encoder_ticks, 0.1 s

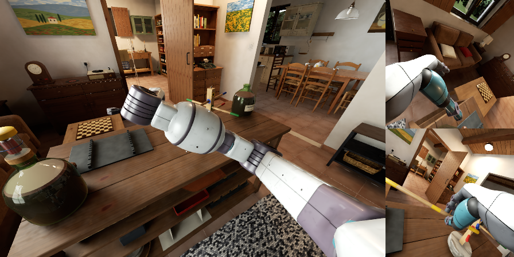R joints 92 30 -50 118 -4 -111 64, 805 -152 253, 48 -24 -84, 73 -42 54, 7, tips 22 44 153, 34 72 154, 9 72 154. L joints 56 53 24 127 43 -105 112, 649 533 359, 78 -37 -51, -23 -92 31, 119, tips 21 14 152, 30 -130 154, 6 -130 154. Torso joints 334. Base. Camera 244 -39 524, 75 -37 -55, -44 -90 0
3093,2386,1484,3394,1999,785,2777,7,22,44,153,34,72,154,9,72,154,2680,2653,2326,3498,2542,859,3318,119,21,14,152,30,-130,154,6,-130,154,334,0,0,2048

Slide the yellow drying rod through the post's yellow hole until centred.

3080,2406,1519,3427,2001,752,2756,0,23,58,148,33,65,152,8,65,151,2680,2653,2325,3497,2541,859,3318,119,21,13,152,30,-130,154,6,-130,154,335,0,0,2048
